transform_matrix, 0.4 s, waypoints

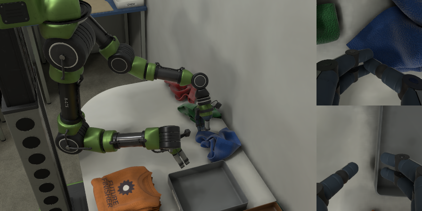R 419 -275 102, 38 0 -93, 16 -99 7, 30, tips 0 -24 146, 12 23 146, -12 23 146. L 597 -92 46, 0 1 -100, 9 -100 -1, 0, tips 0 1 141, 12 -4 145, -12 -3 145. Base. Camera 61 -1103 1152, 23 72 -65, 95 -30 0
right matrix: 0.912 0.158 0.379 0.419 0.172 -0.985 -0.003 -0.275 0.373 0.068 -0.926 0.102; gripper: 0.030; thumb: 0.000 -0.024 0.146; index: 0.012 0.023 0.146; middle: -0.012 0.023 0.146
left matrix: 0.996 0.087 -0.002 0.597 0.087 -0.996 0.014 -0.092 -0.001 -0.014 -1.000 0.046; gripper: 0.000; thumb: 0.000 0.001 0.141; index: 0.012 -0.004 0.145; middle: -0.012 -0.003 0.145
base: 0.000 0.000 0.000

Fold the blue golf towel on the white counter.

right matrix: 0.912 0.158 0.378 0.419 0.172 -0.985 -0.003 -0.274 0.372 0.068 -0.926 0.102; gripper: 0.031; thumb: 0.000 -0.025 0.146; index: 0.012 0.024 0.147
left matrix: 0.996 0.086 -0.002 0.598 0.086 -0.996 0.014 -0.095 -0.001 -0.014 -1.000 0.068; thumb: 0.000 0.003 0.142
